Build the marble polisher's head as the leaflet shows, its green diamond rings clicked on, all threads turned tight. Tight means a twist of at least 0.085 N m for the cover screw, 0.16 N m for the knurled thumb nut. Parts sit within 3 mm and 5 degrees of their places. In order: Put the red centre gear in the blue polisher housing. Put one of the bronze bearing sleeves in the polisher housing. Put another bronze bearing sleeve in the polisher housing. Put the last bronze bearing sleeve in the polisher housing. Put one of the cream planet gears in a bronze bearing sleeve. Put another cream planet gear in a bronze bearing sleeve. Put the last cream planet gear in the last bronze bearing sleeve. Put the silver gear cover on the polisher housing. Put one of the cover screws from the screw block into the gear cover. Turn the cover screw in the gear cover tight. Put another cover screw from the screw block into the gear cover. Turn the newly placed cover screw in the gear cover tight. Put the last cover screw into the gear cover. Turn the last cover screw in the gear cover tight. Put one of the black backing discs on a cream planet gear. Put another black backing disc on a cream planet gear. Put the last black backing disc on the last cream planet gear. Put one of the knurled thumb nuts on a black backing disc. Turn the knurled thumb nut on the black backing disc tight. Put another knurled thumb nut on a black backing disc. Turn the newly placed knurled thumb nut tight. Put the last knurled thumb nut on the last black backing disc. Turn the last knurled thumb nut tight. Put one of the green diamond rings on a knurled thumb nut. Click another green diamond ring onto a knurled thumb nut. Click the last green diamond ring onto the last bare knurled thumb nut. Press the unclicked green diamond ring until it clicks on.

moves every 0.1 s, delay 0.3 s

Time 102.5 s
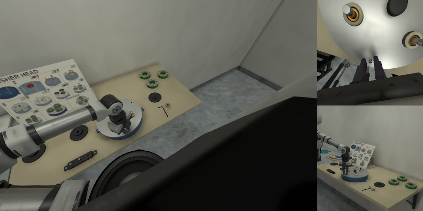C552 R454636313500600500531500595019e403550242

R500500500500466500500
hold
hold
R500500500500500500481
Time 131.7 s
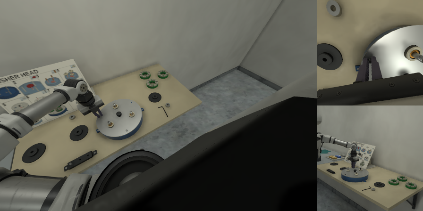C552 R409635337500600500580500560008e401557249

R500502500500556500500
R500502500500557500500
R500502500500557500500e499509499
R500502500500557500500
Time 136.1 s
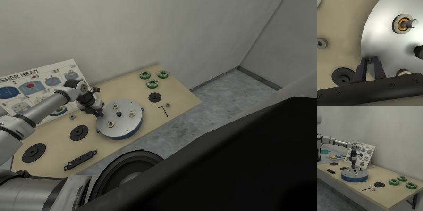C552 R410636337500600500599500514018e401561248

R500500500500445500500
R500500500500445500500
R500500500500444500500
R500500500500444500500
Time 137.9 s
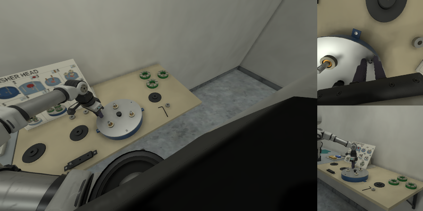C552 R410636337500600501410499543018e404547251

R500500500500513499500
R500500500500535499500
R500500500500550500500
R500500500500555500500
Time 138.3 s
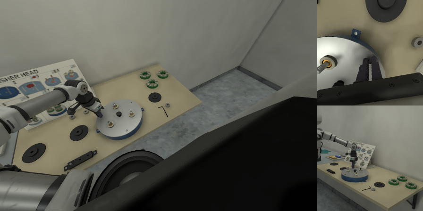C552 R409636337500600501410499543008e404547251

R501500500500556500500
R501500500500557500500e497512498
R501500500500557500500
R501500499500556500500
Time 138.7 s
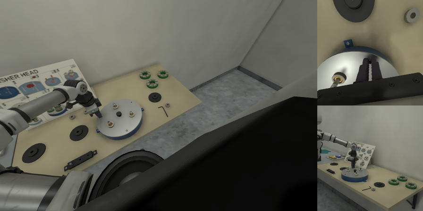C552 R409636337501600500453500588008e403551250

R501500499500556500500
R501500499500556500500
R501500499500557500500
R500500499500557500500
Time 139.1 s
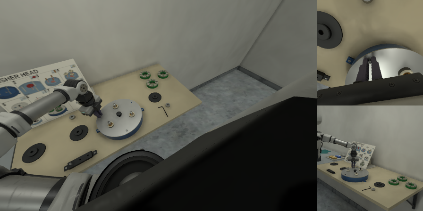C552 R409636337500600500533500594008e402555249

R500500499500556500500
R500500499500556500500
R500500499500556500500e498511497
R500500499500556500500
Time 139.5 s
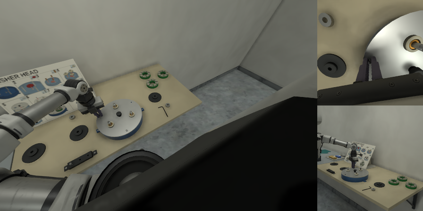C552 R409636337500600500592500539008e401558249

R500500499500556500500
R500500499500556500500
R500500499500557500500
R500500499500557500500
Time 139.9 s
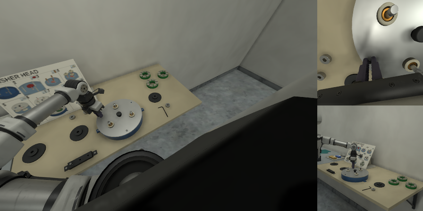C552 R410636337500600500591500459008e401562248

R500500499500556500500
R499500499500556501500
R499500500500556501500
R500500500500556500500
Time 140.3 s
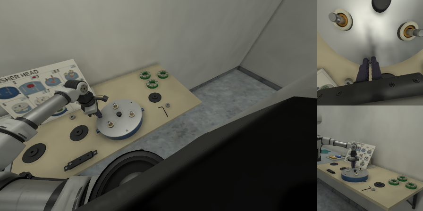C552 R410636337500600500531500405008e400564248

R500500500500556500500
R500500500500557501500
R500500500500557501500e500505500
R500500500500557500500
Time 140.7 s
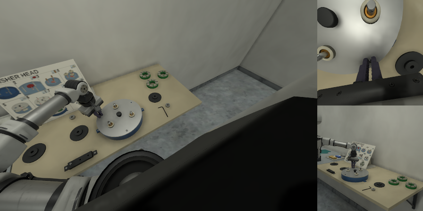C552 R410636337500600500451500413008e400566247

R500500500500544500500
R500500500500522500500
hold
hold
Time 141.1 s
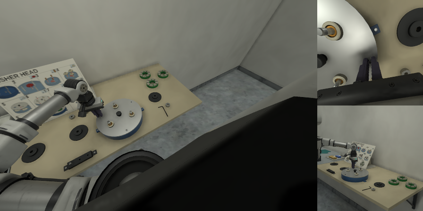C552 R410635337500600500403500477008e400566247

R500500500501500500510
hold
R500500500500500500500
hold
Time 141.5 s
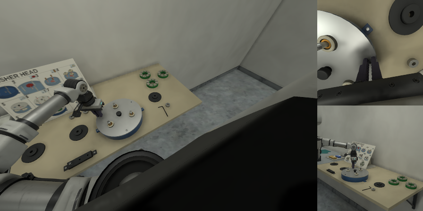C552 R410635337500600500400500497008e400567247

hold
hold
R500500500500496500500
R500500500500477500500
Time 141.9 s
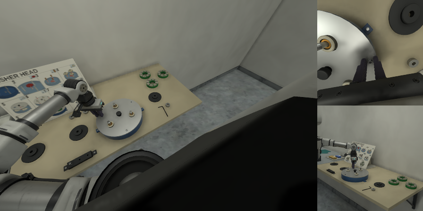C552 R410635337500600500400500497018e400567247

R500499500500456500500
R500499500500446500500
R500500500500444500500
R500500500500444500500
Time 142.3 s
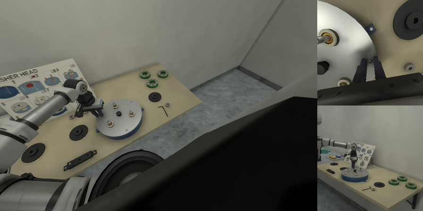C552 R410635337500600500403500474018e400566247

R500500500500443500500
R500500500500443500500e500498501
R500500500500444500500
R500500500500444500500
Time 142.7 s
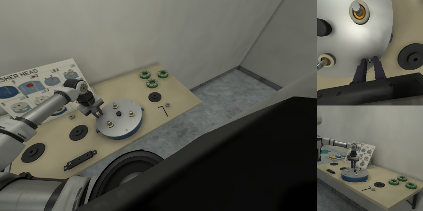C552 R409635337499600500453500412018e400564247

R500500500500444500500
R500500500500444500500
R500500500501443500500
R500500500501443500500
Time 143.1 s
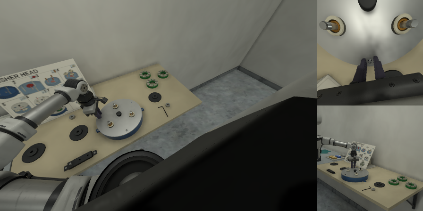C552 R410635337499600499534500406018e400563248

R500500500500444500500
R500500500500444500500
R500500500500444500500e500498500
R500500499500443499500
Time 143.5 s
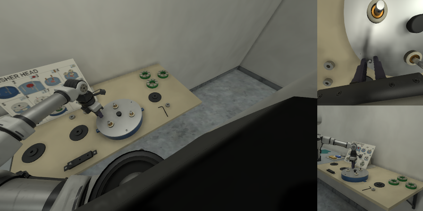C552 R410635337500600500592500461018e401561248

R500500500500443500500
R500500500500444500500
R501500500500444500500
R500500500500444500500
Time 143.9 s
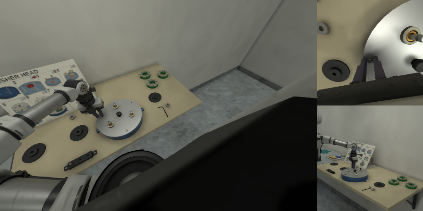C552 R409636337501600500591500542018e401560249

R500500500500444500500
R500500500500443500500
R500499500500443500500
R500500500500444500500
